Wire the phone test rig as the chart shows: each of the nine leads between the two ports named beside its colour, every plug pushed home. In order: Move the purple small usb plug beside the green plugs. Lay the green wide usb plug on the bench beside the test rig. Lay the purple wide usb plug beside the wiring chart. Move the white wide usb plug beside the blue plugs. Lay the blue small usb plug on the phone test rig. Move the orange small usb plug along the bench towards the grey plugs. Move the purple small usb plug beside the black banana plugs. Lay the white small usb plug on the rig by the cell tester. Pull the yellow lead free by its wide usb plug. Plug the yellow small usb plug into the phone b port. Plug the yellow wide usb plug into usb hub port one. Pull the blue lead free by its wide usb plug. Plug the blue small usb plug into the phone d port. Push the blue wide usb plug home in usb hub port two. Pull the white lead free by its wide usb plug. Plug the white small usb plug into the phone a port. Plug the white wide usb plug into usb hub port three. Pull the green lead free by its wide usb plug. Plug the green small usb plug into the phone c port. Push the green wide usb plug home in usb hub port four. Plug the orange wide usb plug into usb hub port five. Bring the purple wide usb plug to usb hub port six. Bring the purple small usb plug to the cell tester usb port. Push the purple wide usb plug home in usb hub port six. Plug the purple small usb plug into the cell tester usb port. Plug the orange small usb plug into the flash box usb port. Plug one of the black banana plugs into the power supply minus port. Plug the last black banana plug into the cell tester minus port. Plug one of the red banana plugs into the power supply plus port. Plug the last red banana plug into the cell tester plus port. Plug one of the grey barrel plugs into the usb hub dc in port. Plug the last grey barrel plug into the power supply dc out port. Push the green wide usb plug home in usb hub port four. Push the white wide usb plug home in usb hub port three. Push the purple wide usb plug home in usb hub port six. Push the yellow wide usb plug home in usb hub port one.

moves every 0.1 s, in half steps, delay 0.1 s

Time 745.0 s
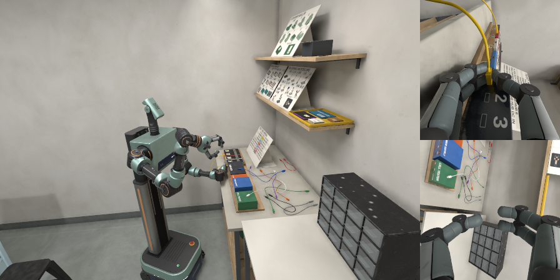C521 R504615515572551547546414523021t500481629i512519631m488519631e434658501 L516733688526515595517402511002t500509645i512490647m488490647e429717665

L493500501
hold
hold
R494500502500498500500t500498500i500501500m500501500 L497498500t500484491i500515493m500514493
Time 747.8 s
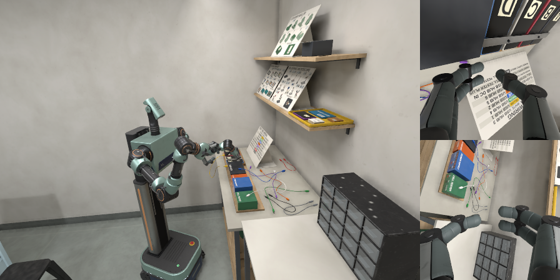C521 R497624516563553557549416524024t500479629i512520631m488520631e427664497 L547709691539571558473449581018t500518646i512482647m488483646e461697697

R490506501500496500500 L527496542476474499500
R490504501 L520496540474474500500
R490504501501498502500 L518496537476472502500
R490504501501498502500 L516498531474474503500
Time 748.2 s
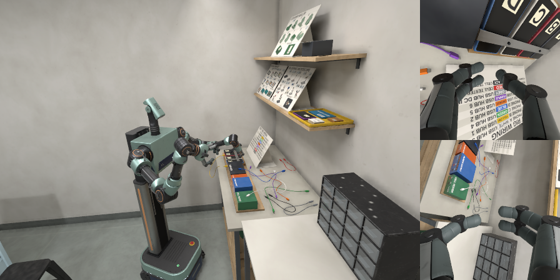C521 R496626516561553559548416525024t500479629i512520631m488520631e426665497 L553709700528581551456463582018t500518646i512482647m488483646e468688703

R492506499501496502500 L511500522473478505500
L504498515483486504500
hold
hold
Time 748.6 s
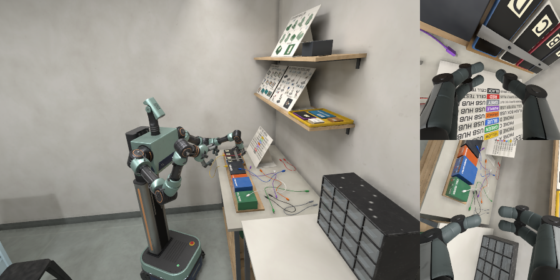C521 R495627516560553560549417525024t500479629i512520631m488520631e425666496 L555709704519589542446474580018t500518646i512482647m488483646e473682705

hold
hold
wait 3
B500502497
B500508487
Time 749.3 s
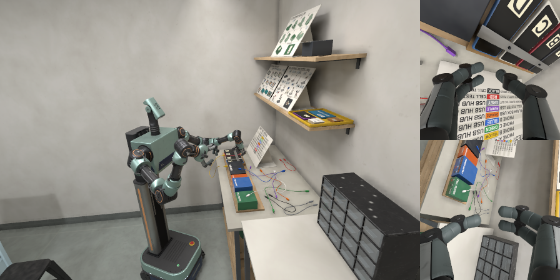C521 R495627516559553560549417525024t500479629i512520631m488520631e425666496 L555709703519589542446474580018t500518646i512482647m488483646e473682705

L496498501 B500518473
L497498503 B500528459
B500536448
B501543436
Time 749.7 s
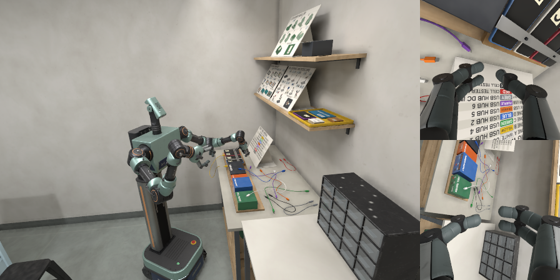C521 R489627513565553555551416521024t500479629i512520631m488520631e420666499 L565709695523589540454473585018t500518646i512482647m488483646e481682705

B501547429
B502549425
B502550423
B502550423
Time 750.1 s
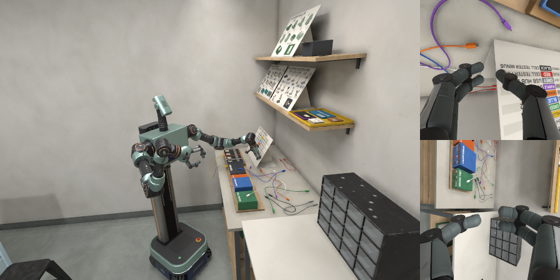C521 R476627512575553540554416510024t500479629i512520631m488520631e406666511 L588709673531589535472474592018t500518646i512482647m488483646e507682700

B501546430
B501543435
B501535447
B500528457
